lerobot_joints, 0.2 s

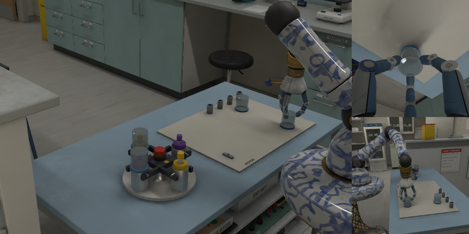R joints -11 50 -65 111 55 57 1, 406 -258 66, 0 0 -100, 15 -99 0, 40, tips 0 -27 145, 24 15 145, -25 15 145. Torso joints 527. Base. Camera -310 1124 764, 61 -66 -44, -72 -69 3
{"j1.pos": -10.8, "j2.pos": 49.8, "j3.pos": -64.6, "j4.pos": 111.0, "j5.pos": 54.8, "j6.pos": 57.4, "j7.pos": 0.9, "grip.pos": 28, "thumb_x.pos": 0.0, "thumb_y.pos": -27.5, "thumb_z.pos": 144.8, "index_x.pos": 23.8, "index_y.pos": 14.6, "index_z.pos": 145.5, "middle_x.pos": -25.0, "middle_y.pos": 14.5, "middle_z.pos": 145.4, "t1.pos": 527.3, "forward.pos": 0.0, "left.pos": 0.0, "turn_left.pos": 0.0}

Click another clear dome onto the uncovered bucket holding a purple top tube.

{"j1.pos": -12.2, "j2.pos": 48.6, "j3.pos": -65.8, "j4.pos": 111.2, "j5.pos": 53.5, "j6.pos": 58.2, "j7.pos": 2.1, "grip.pos": 18, "thumb_x.pos": 0.0, "thumb_y.pos": 4.1, "thumb_z.pos": 126.7, "index_x.pos": -16.3, "index_y.pos": -9.6, "index_z.pos": 113.8, "middle_x.pos": 14.5, "middle_y.pos": -8.4, "middle_z.pos": 115.1, "t1.pos": 527.3, "forward.pos": 0.0, "left.pos": -0.1, "turn_left.pos": 0.0}
